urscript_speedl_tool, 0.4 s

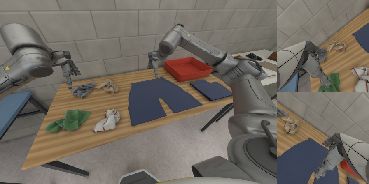R 96 331 551, 0 100 0, -25 0 97, 104, tips 9 -10 133, 25 112 135, 7 113 135, -11 113 131. L -336 285 401, 0 100 0, 24 0 -97, 104, tips 9 10 133, 25 -112 135, 7 -113 135, -11 -113 131. Base. Head -14 43. Camera 631, 0 69 73, 100 0 0

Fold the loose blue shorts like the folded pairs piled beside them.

speedl(in_tool([-0.001, 0.001, 0.001, 0.00, 0.00, 0.00]), a=5) # right
rq_move(0) # right
set_thumb([0.000, 0.000, 0.000]) # right
set_index([0.000, 0.000, 0.000]) # right
set_middle([0.000, 0.000, 0.000]) # right
set_ring([0.000, 0.000, 0.000]) # right
speedl(in_tool([0.001, -0.001, 0.000, 0.00, 0.00, 0.00]), a=5) # left
rq_move(0) # left
set_thumb([0.000, 0.000, 0.000]) # left
set_index([0.000, 0.000, 0.000]) # left
set_middle([0.000, 0.000, 0.000]) # left
set_ring([0.000, 0.000, 0.000]) # left
set_base([0.018, -0.304, 0.042])
set_head([0.00, 0.00])
